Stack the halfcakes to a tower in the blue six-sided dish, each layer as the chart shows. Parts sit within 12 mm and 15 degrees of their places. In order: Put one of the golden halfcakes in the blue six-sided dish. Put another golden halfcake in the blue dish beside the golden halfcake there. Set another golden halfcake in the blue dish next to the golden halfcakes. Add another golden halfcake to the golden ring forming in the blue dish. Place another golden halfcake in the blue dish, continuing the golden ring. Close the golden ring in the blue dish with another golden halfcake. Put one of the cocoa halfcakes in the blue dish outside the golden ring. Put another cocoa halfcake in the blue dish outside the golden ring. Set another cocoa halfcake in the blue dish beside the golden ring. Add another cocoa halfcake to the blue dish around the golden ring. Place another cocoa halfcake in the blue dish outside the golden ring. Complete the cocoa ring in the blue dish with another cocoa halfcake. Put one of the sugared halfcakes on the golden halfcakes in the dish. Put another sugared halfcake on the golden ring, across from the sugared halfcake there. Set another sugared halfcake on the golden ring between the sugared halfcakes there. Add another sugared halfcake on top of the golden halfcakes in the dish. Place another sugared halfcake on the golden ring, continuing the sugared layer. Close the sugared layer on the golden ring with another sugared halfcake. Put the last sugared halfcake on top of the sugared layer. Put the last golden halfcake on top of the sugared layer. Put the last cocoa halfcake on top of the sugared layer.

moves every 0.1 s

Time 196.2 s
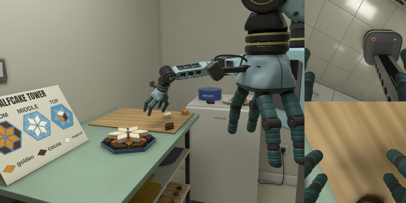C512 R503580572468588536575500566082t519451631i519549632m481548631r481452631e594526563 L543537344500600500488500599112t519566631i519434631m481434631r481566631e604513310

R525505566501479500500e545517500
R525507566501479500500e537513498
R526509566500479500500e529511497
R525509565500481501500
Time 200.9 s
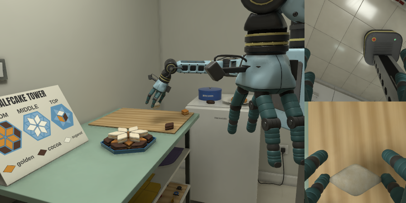C512 R499572582457587522544499590069t519457631i519542632m481544631r481456631e601528563 L543537344500600500488500599112t519566631i519434631m481434631r481566631e604514310

R468491441m500493500r500506500
R467493441r500507500
R467494441
R467496441499499500500
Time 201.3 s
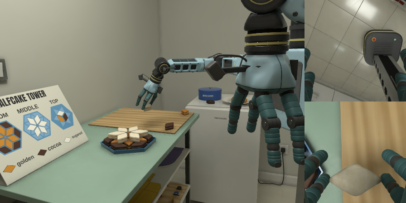C512 R489570565456587521543499590069t519457631i519542632m481544631r481456631e589524563 L543537344500600500488500599112t519566631i519434631m481434631r481566631e604514310

R468497440499498500500e456484487
R468498441m500493500e455483484
R467498441r500508500e454483481
R467500441500499501500m500492500e454483477
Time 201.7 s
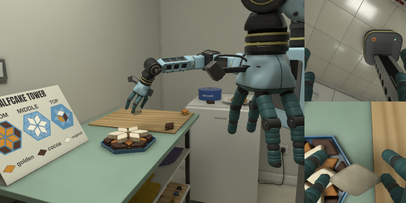C512 R475570544456588520541500591069t519457631i519542632m481544631r481456631e574519559 L543537344500600500488500599112t519566631i519434631m481434631r481566631e604513310

R467501441500499501500
R469503444
R473504449
R478506458500499500500r500508500
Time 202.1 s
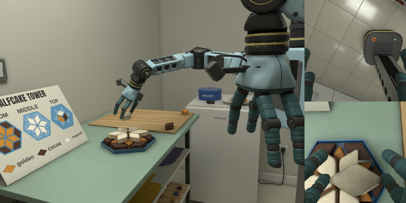C512 R464571526456588520541499591069t519457631i519542632m481544631r481456631e559515550 L543538344500600500488500599112t519566631i519434631m481434631r481566631e604513310

R484507468
R490511480m500492500
R495516490499499501500m500491500
R499521497r500509500
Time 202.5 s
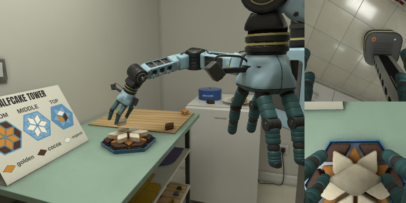C512 R460575520456588520540500592069t519457631i519542632m481544631r481456631e552515544 L543538344500600500488500599112t519566631i519434631m481434631r481566631e604513310

R501523500
R502521501
R502516500
R501510500t500494500i500507500m500498501r500502501
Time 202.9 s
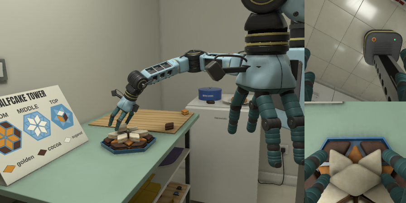C512 R460581520456588519540500592069t519457631i519542632m481544631r481456631e551517544 L543537344500600500488500599112t519566631i519434631m481434631r481566631e604513310

Rm500499501r500501501
Rm500500501r500500501
Rr500499500
Rm500501500
Rr500499500
Rm500502500r500499500
Rm500503500r500497500
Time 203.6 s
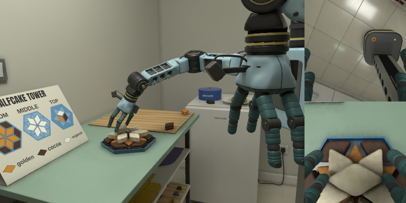C512 R460583520455587519540500592081t519451631i519549632m481547632r481453632e551518544 L543538344500600500488500599112t519566631i519434631m481434631r481566631e604513310

hold
Rm500502499
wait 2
R502499501
R502499502
hold
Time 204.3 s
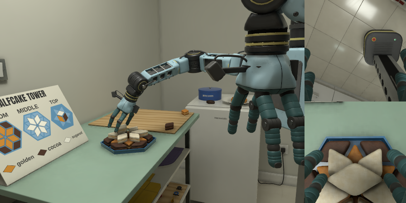C512 R461582520455587519540500592081t519451631i519549632m481549631r481452632e551518544 L543537344500600500488500599112t519566631i519434631m481434631r481566631e604513310

R501500501
hold
hold
R501490500
R503482502
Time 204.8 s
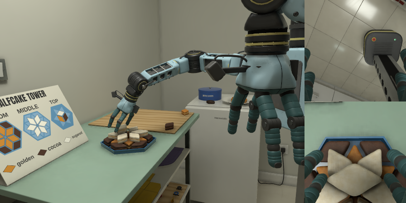C512 R461582520455587519540500592081t519451631i519549632m481549631r481452632e552518544 L543538344500600500488500599112t519566631i519434631m481434631r481566631e604513310

R511477512500499500500
R520479525
R531484540500498500500
R538488550500497500500
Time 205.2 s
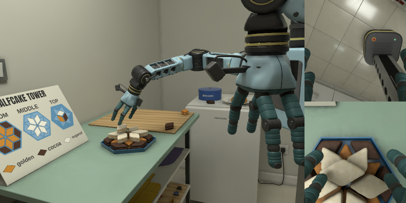C512 R466575526455587519539500592081t519451631i519549632m481549631r481452632e558517550 L543538344500600500488500599112t519566631i519434631m481434631r481566631e604513310

R543493556500497500500
R545496558500497500500
R545498558500497499500
R545499558500497499500
